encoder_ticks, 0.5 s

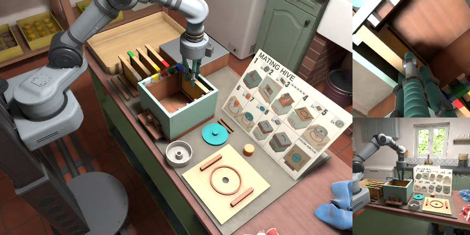R joints -28 53 41 79 -20 71 43, 590 -114 180, 0 0 -100, -100 -3 0, 27. Torso joints 808. Camera 85 -747 942, 35 52 -78, 83 -56 0
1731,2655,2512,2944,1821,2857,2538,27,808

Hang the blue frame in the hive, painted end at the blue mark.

1725,2663,2524,2951,1830,2832,2544,0,808
